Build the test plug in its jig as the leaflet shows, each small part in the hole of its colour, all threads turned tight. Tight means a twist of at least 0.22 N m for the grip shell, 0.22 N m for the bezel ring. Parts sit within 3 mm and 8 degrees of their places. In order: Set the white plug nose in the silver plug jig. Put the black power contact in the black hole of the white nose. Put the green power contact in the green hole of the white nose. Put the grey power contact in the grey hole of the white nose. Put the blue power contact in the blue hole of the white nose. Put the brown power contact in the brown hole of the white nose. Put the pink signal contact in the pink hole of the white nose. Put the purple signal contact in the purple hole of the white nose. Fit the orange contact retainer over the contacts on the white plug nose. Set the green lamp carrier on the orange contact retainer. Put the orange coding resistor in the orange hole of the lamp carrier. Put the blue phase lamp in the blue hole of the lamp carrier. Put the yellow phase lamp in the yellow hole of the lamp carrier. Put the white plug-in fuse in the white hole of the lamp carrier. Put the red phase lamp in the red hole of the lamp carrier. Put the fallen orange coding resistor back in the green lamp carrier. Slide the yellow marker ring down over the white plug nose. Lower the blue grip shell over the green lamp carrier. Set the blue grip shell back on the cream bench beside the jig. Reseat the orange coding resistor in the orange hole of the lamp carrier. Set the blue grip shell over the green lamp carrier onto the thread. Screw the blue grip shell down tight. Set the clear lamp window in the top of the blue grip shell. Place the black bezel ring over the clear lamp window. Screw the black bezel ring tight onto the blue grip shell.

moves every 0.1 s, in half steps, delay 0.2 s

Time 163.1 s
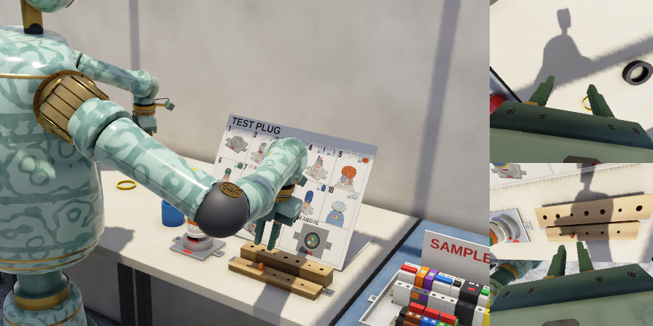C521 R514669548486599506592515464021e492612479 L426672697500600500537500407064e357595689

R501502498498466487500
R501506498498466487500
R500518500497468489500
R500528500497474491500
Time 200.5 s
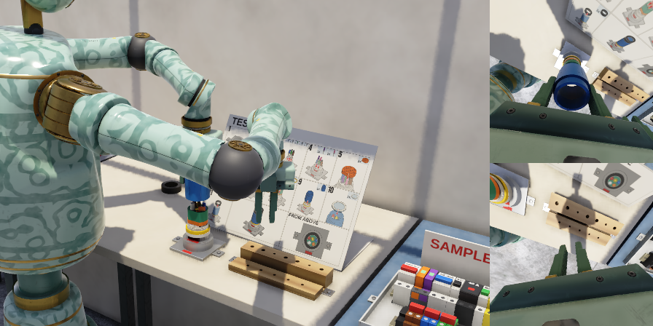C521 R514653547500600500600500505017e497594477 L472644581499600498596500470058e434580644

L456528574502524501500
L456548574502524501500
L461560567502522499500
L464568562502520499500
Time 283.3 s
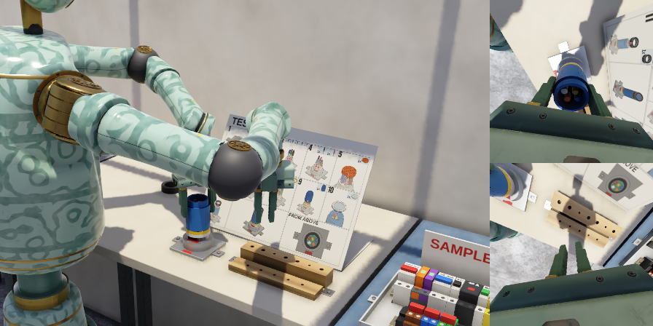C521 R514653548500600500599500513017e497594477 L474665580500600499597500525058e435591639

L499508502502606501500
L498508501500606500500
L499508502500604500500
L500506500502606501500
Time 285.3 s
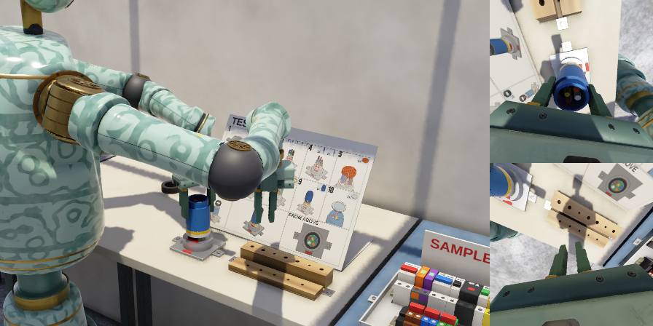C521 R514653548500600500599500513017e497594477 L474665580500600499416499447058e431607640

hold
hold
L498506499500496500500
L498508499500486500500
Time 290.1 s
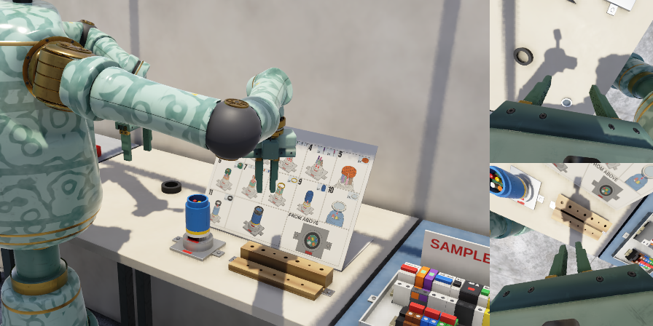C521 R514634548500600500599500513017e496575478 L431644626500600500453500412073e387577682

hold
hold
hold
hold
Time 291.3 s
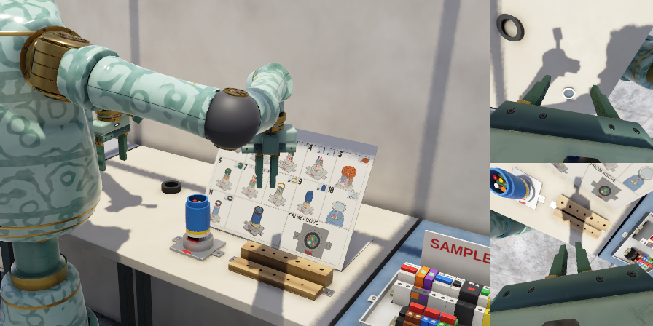C521 R514633548500600500599500513017e496573478 L408659635500600500452500412076e361583686

L419556532
L431554527
L455550518
L476548509
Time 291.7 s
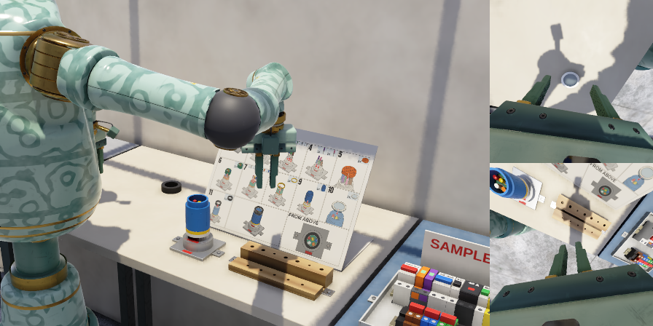C521 R514633548500600500599500513017e496573478 L391672641500600500451500413076e343582684

L491540503
L498526501
L500514500
hold
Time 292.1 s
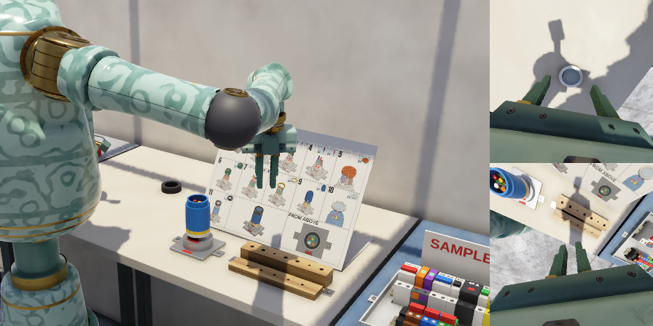C521 R514633548500600500599500513017e496573478 L388681643500600500451500413076e343585683

hold
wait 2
L504516499
L507532498
L504526499
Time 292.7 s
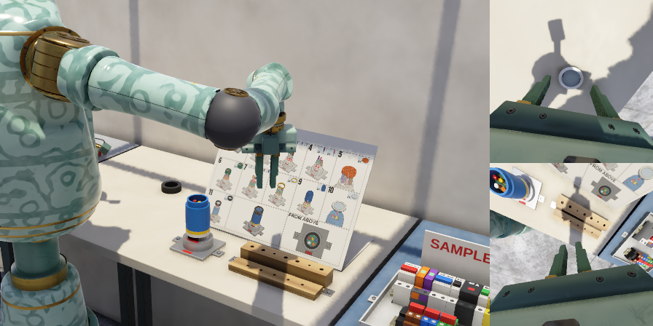C521 R514633548500600500599500513017e496573478 L388682643500600500452500413076e344586683

L502512501
hold
hold
L500498500500502500467
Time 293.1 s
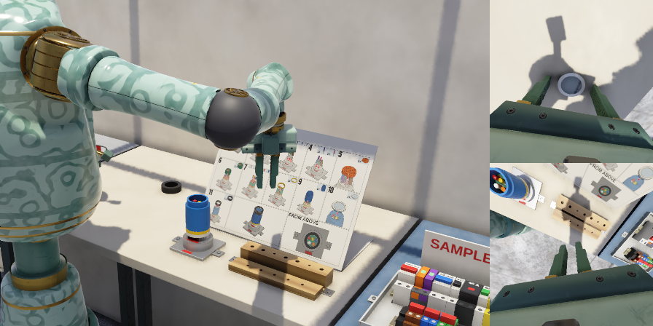C521 R514633548500600500599500513017e496573478 L389687643500600500452500413076e346589682

hold
hold
hold
hold
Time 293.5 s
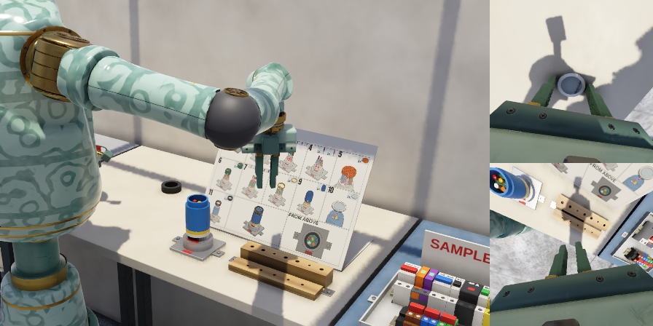C521 R514633548500600500599500513017e496573478 L389687643500600500451500413049e346589682

L498500499500500500492
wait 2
L501486498
L503472497
L519452485
L541440469
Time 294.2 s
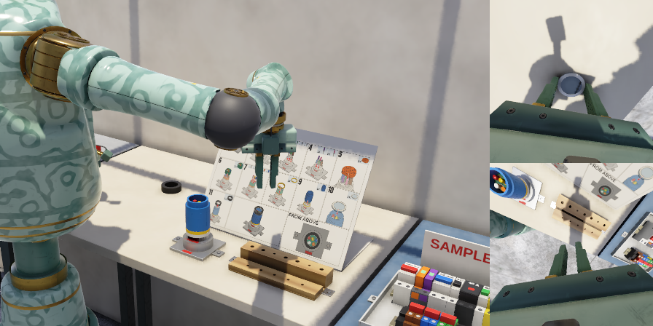C521 R514633548500600500599500513017e496573478 L389685642500600500451499413049e345587683

L560448454
L575460446500500500500
L579466441e601520491
L579466439e607514487
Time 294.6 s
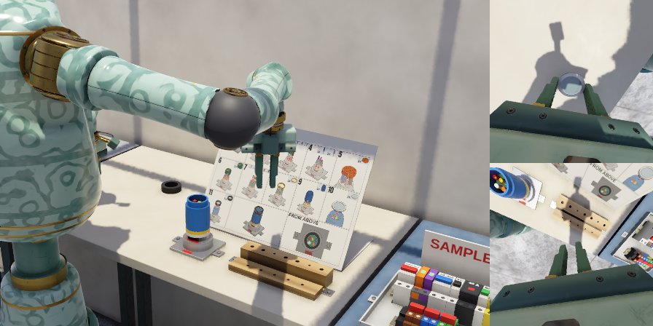C521 R514633548500600500599500513017e496573478 L399673635500600500451500413049e357589683

L579464439
L579466441
L579466439
L579466441499502498500
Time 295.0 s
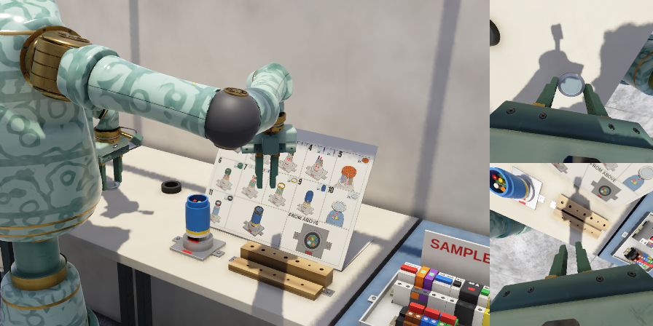C521 R514633548500600500599500513017e496573478 L417666622499600500450500413049e381592679

L579464441
L579464441
L579466441
L577466440
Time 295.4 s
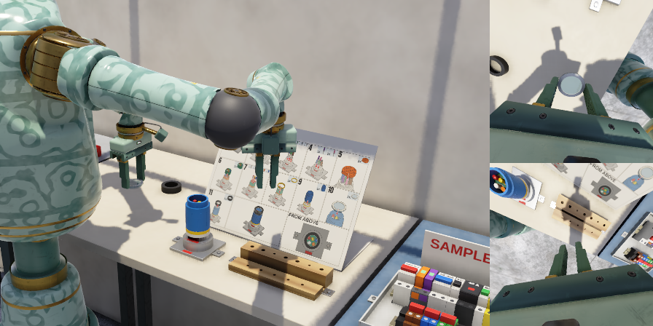C521 R514633548500600500599500513017e496573478 L435658608500600500450500414049e402589669

L576464442
L577464440
L577466440
L576466444
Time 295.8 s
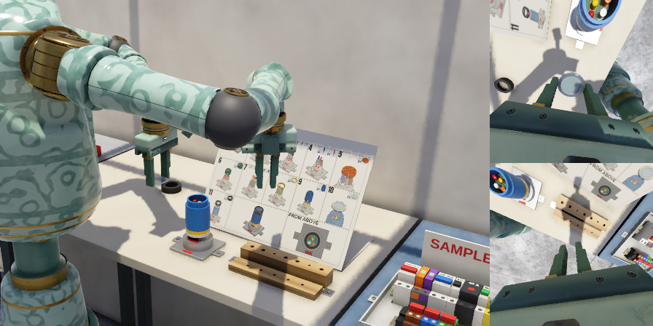C521 R514633548500600500599500513017e496573478 L452651595499600500450500414049e418584656

L571470446
L562480454
L540504471499502498500
L521526486
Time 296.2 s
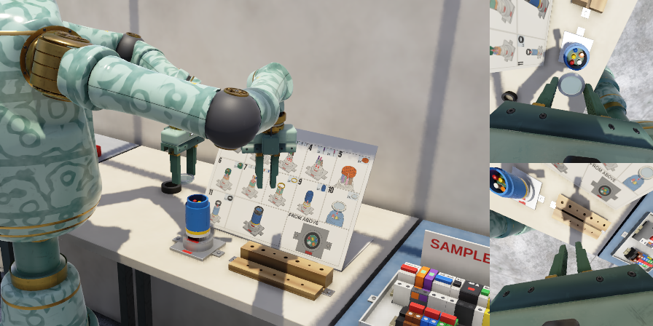C521 R514633548500600500599500513017e496573478 L469644583499600500450500414049e429581641

L507534496
L500532500500500500500
L498520501
hold
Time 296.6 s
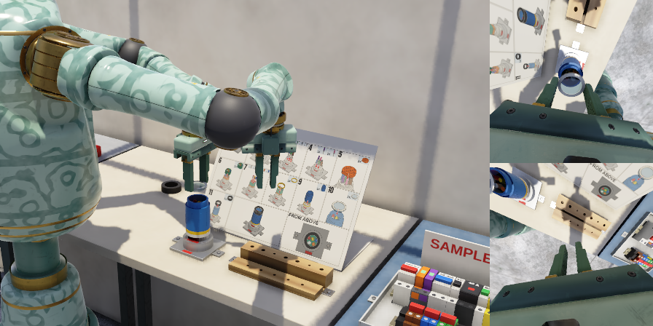C521 R514633548500600500599500513017e496573478 L473649580500600499449499414049e429585637

hold
hold
R500500500
L500498500
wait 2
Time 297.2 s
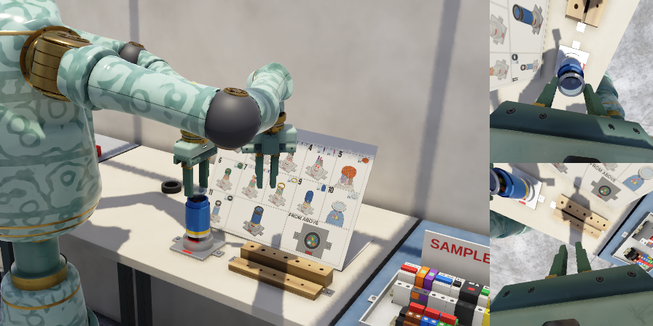C521 R514633548500600500599500513017e496573478 L473651580500600500449499414049e429586637

L500504500502500501500
L502508501
L502510501501500502500
L501508502
L499504502
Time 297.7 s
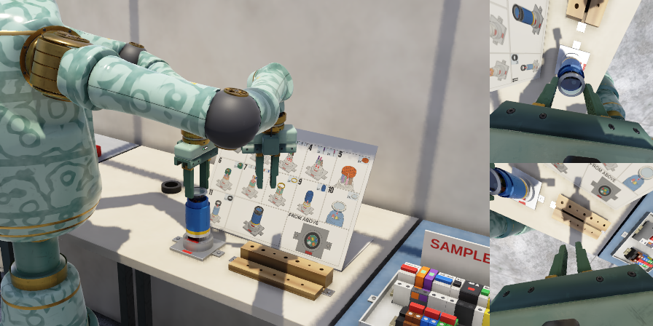C521 R514633548500600500599500513017e496573478 L474652580499600500449500414049e429586636

hold
hold
hold
L500500500
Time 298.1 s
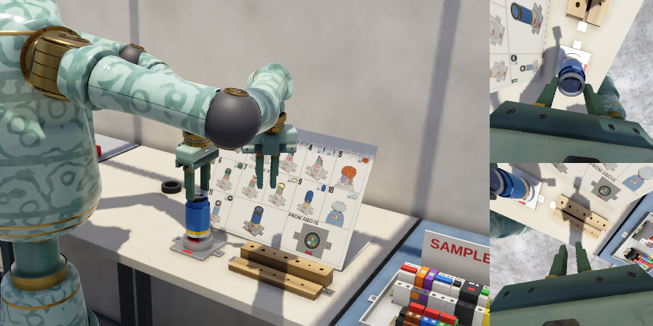C521 R514633548500600500599500513017e496573478 L474653580498600501449500414049e429587636

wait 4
L499500498
L499504498
L498506499
L498506499
hold
hold
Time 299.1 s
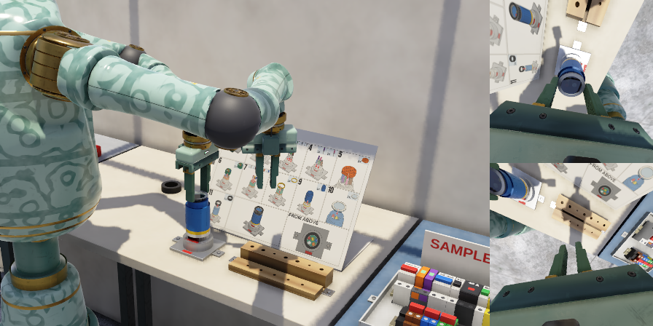C521 R514633548500600500599500513017e496573478 L474654580498600501449500414049e429588635

L500500500
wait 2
L498502499
L498506499
L500506500
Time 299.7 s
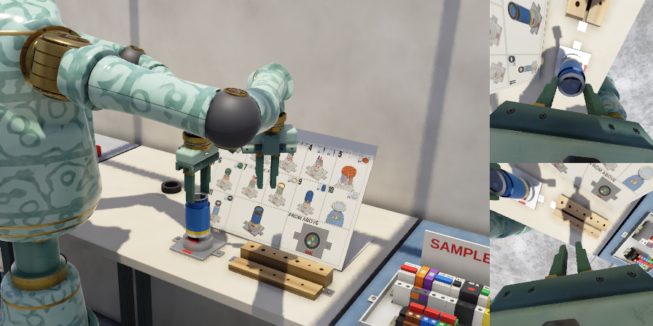C521 R514633548500600500599500513017e496573478 L474655580498600501449500414049e429588635

hold
hold
L500502500500500500515
hold
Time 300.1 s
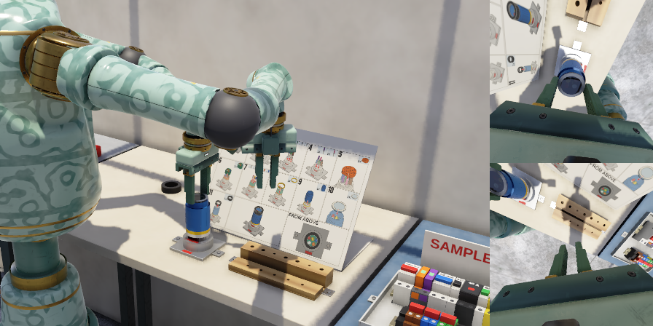C521 R514633548500600500599500513017e496573478 L474655580498600501449500414049e429588635

hold
L498500499
hold
hold
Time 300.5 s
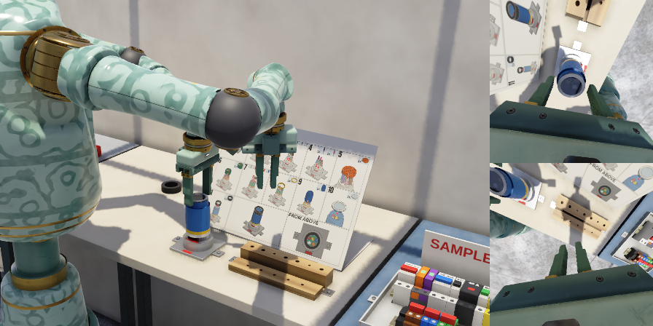C521 R514633548500600500599500513017e496573478 L474656580498600500449500414064e429588635

hold
L499486502
L498472506500498500521
L492460527500494500500
L484456552500490500500
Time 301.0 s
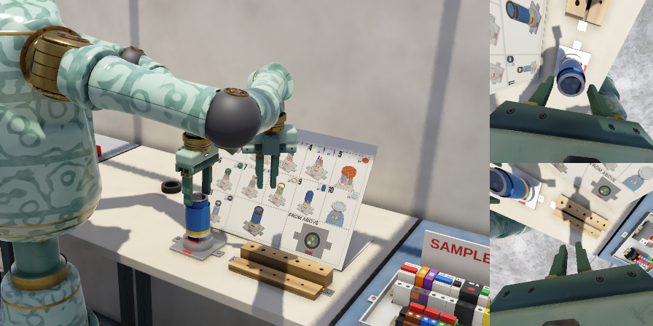C521 R514633548500600500599500513017e496573478 L474654580499600501449500414064e429587636

L477472576500486500500
L471490594500484500500
L468498599500484500500
L468500599500482500500
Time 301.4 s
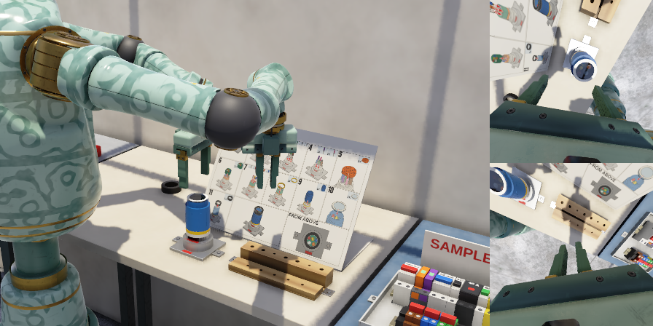C521 R514633548500600500599500513017e496573478 L470647593499600500457500410085e423582651

L470500598502482501500
L470500599502482501500
L468500597500482500500
L468504597500482500500
